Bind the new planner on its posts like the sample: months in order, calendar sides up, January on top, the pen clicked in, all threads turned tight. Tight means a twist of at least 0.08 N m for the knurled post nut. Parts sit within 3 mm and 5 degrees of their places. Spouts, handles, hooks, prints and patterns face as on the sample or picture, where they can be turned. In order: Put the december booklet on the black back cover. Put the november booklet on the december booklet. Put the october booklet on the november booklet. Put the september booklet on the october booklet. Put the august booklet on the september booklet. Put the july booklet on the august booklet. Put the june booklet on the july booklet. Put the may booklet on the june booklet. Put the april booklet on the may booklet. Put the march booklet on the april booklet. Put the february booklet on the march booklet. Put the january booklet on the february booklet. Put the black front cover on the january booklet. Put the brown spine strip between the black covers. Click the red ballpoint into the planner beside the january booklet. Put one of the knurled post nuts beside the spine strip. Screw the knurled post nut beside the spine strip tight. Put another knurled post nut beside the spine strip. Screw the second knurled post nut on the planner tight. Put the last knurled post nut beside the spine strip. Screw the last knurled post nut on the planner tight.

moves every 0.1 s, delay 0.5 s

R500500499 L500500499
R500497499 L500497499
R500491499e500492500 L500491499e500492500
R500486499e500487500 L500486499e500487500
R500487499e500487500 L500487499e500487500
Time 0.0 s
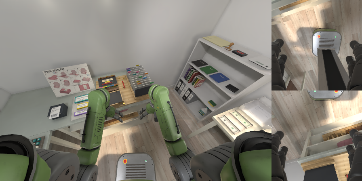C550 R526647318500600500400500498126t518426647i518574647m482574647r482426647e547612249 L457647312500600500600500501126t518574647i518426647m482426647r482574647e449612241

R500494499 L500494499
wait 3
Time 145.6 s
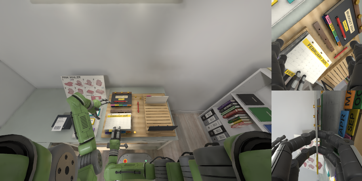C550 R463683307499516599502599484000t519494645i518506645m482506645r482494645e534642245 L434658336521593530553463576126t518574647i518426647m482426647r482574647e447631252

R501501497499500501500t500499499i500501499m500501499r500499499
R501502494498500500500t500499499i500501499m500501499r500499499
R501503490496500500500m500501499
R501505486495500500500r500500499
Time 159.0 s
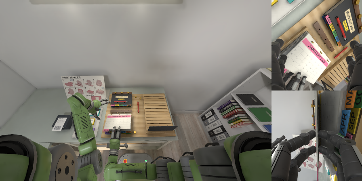C550 R463683306498521598500598479003t519491645i518510646m482510645r482491646e536643245 L434659336521593530553463576126t518574647i518426647m482426647r482574647e447632252

R514496485494500500500t500498501i500501501m500500501r500498501
R526488492495500500500m500501501
R535480499495500500500t500497501r500498501
R542475509492500500500t500498501i500501500m500501500
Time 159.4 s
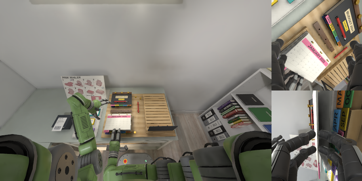C550 R463685301498526596500597474004t519491645i518511646m482511645r482491645e537642244 L434659336521593530553463576126t518574647i518426647m482426647r482574647e447632252

R543472519489501500500r500498500
R542472528485501499500m500501500
R538472532483501499500r500499500
R537472533482501499500
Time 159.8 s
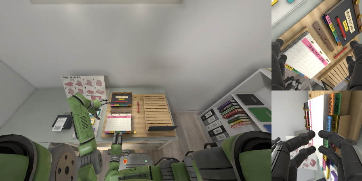C550 R471682296498534594501594466006t519489646i518512647m482511646r482489646e549642245 L434659336521593530553463576126t518574647i518426647m482426647r482574647e447632252

R537473532482500499500
R538475528482500500500
R539478523482501500500
R540483516482501499500
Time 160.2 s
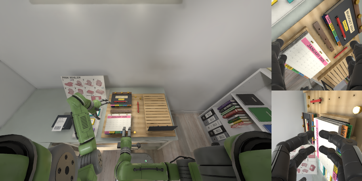C550 R487671305498552585501585448009t519488647i518512646m482512646r482488646e566637242 L434658336521593530553463576126t518574647i518426647m482426647r482574647e446632252

R541487509481500499500
R542491502481500499500
R543494496481500499500
R544498490481500499500
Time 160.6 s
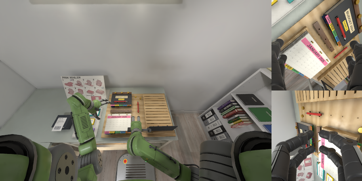C550 R503661317498573568501568427009t519488647i518512646m482512646r482488646e565633232 L434658336521593530553463576126t518574647i518426647m482426647r482574647e446632252

R544501485481500499500
R544502483481500498500
R543503483481500498500
R538507485483501498500
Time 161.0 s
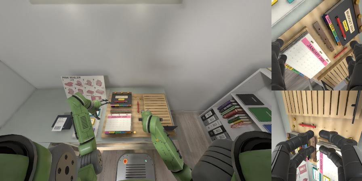C550 R520656320498589545501545411009t519488647i518512646m482512646r482488646e556630230 L434659336521593530553463576126t518574647i518426647m482426647r482574647e446632252

R532512488486501498500
R523515491490500499500
R515515494494500499500
R508509497
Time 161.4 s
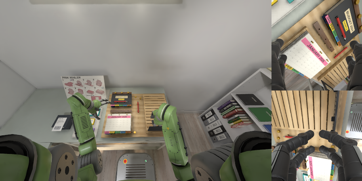C550 R538657313498598520502520402009t519488647i518512646m482512646r482488646e550623231 L434658336521593530553463576126t518574647i518426647m482426647r482574647e446632252

hold
hold
R500500499
hold
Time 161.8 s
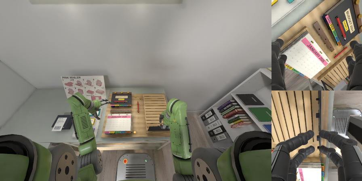C550 R550662308498600502502502400009t519488647i518512646m482512646r482488646e548620233 L434659336521593530553463576126t518574647i518426647m482426647r482574647e446632251

hold
R500500499
hold
R499500499
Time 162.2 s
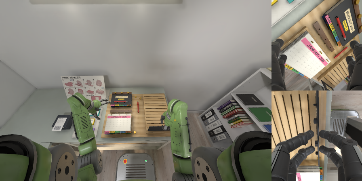C550 R551663308500600501502501400009t519488647i518512646m482512646r482488646e547620233 L434658336521593530553463576126t518574647i518426647m482426647r482574647e446632252

hold
R500500499
hold
R501503499499500500500
R500510497
R500514497
R500513499
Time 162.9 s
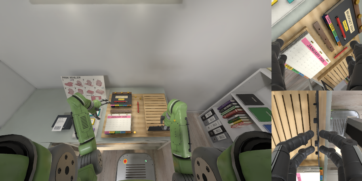C550 R551663308500600501502501400009t519488647i518512646m482512646r482488646e548620233 L434658336521593530553463576126t518574647i518426647m482426647r482574647e446632252

R500511500
R500511500
R500508500
hold
hold
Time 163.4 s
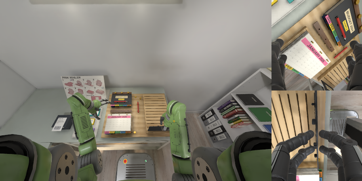C550 R551668308500600500502500400009t519488647i518512646m482512646r482488646e547622233 L434658336521593530553463576126t518574647i518426647m482426647r482574647e446632252

hold
Rt500505500i500495500m500496500r500504500
hold
Rt500505500i500495500m500496500r500504500
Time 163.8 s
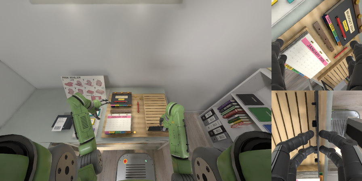C550 R551671308500600500502500400009t519488647i518512646m482512646r482488646e547624233 L434658336521593530553463576126t518574647i518426647m482426647r482574647e446632252

Rt500505500i500495500m500495500r500505500
Rt500500499i500499500
Rt500502499i500498499m500499500r500501500
Rt500514493i500480489m500481490r500518490
Rt500527484i500464475m500466476r500534476
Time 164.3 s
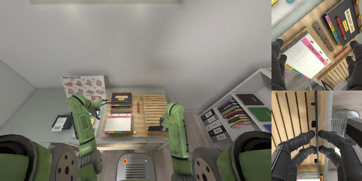C550 R551672308500600500502500400003t519491647i518510647m482510646r482490646e547624232 L434658336521593530553463576126t518574647i518426647m482426647r482574647e446632252

Rt500533476i500455463m500456463r500543464
R500493500t500532477i500456464m500457465r500542466
R500483500m500458466r500541467
R496475499t500531478
R488470498
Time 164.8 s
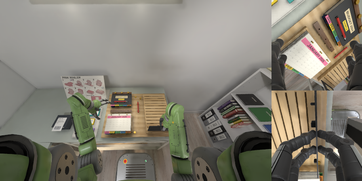C550 R551672308500600500502500400000t519494646i518507646m482507646r482494646e547624232 L434658336521593530553463576126t518574647i518426647m482426647r482574647e446632252

R475472497501500500500
R460479497502500500500
R449485496503500500500
R445486496503500501500
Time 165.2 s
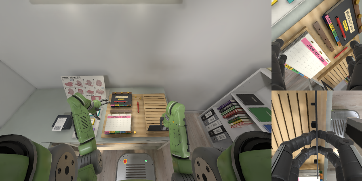C550 R551666308500600500502500400000t519495646i518507646m482507645r482494645e548621233 L434658336521593530553463576126t518574647i518426647m482426647r482574647e446632251

R445487496503500501500
R445487497503500501500
R445487496503500501500
R445487496503500501500
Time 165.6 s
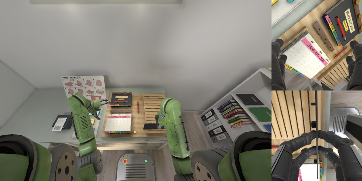C550 R535657307501600503502503400000t519495646i518507646m482506645r482494645e551618234 L434658336521593530553463576126t518574647i518426647m482426647r482574647e446632252

R445487496503500501500
R444487497504500502500
R451490499507500502500
R464495504513500501500e486508508
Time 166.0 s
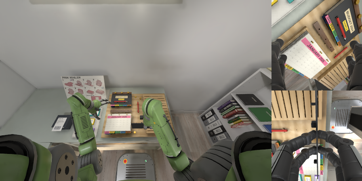C550 R512651306501600507502507400000t519495646i518507646m482506645r482494645e550618242 L434658336521593530553463576126t518574647i518426647m482426647r482574647e446632252

R478500507518500501500 Le501496498
R490504509520500502500
R497506510520500501500
R499507510520500501500
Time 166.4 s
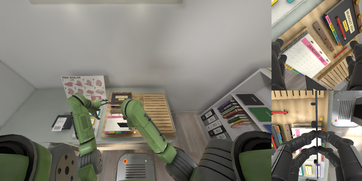C550 R490647305500599514502514401000t519495646i518507646m482506645r482494645e542618250 L434659336521593530553463576126t518574647i518426647m482426647r482574647e447632251

R499507510520500501500
R498508509520500501500
R498510506520500500500
R498512502520500500500
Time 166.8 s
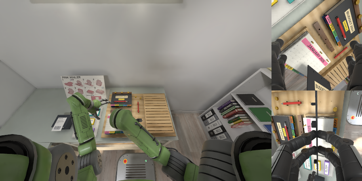C550 R484647310500592539501539408000t519495646i518507646m482506645r482494645e542625249 L434658336521593530553463576126t518574647i518426647m482426647r482574647e447630251

R499514499520500500500
R499516497520500501500
R499518495520500501500
R499520492520499501500
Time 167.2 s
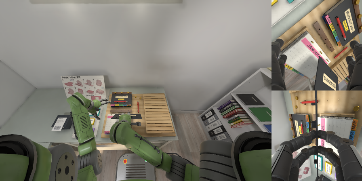C550 R483650314499579561501561421000t519495646i518507646m482506645r482494645e546631246 L434658336521593530553463576126t518574647i518426647m482426647r482574647e447630251

R499521490519500500500
R499523489519500500500
R495524489520500500500
R488524488520500501500
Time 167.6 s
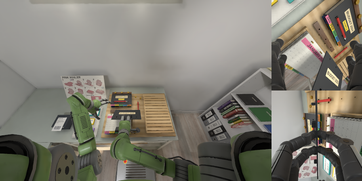C550 R482657315499556583501583444000t519495646i518507646m482506645r482494645e556637243 L434658336521593530553463576126t518574647i518426647m482426647r482574647e447630251

R477523488517500501500
R466521489514499500500
R463517491510499499500
R468514493506500499500
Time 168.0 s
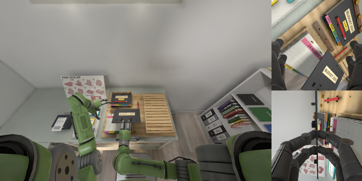C550 R481666311499530595501595470000t519495645i518507646m482506645r482494645e558640244 L434658336521593530553463576126t518574647i518426647m482426647r482574647e447630251

R479513495504500500500
R491514497
R499512499
hold
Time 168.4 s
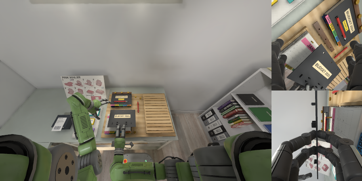C550 R468674307498509600501600491000t519495645i518507646m482506645r482494645e542643245 L434658336521593530553463576126t518574647i518426647m482426647r482574647e447630251

hold
hold
R500500499
hold
